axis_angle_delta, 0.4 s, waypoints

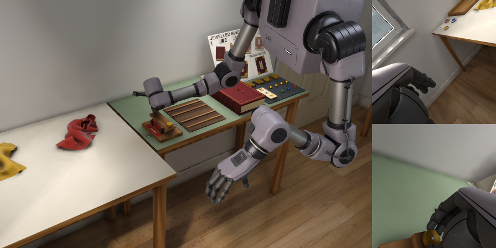R 368 -477 77, -2 -6 -100, -46 -89 6, 19, tips 10 30 123, 22 63 125, 5 64 125, -12 43 56, -28 40 51. L 371 290 272, 0 0 -100, -100 0 0, 96, tips 15 12 123, 26 -105 124, 5 -106 125, -16 -106 122, -40 -102 103. Base. Camera 796 1020 1039, -30 -78 -55, -94 34 4

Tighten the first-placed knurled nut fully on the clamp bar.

right position: -0.3 0.0 0.0; rotation: 0.00 0.02 -1.00 14.7; gripper: 0.2; thumb: 1.1 2.9 -1.1; index: -0.1 -1.5 -0.5; middle: 0.0 -1.5 -0.6; ring: 0.0 -0.1 0.1; little: 0.0 -0.1 0.1
left position: -0.1 0.0 -0.1; rotation: -0.13 0.87 -0.47 0.1; thumb: 0.0 0.0 0.0
base: 0.0 0.0 0.0
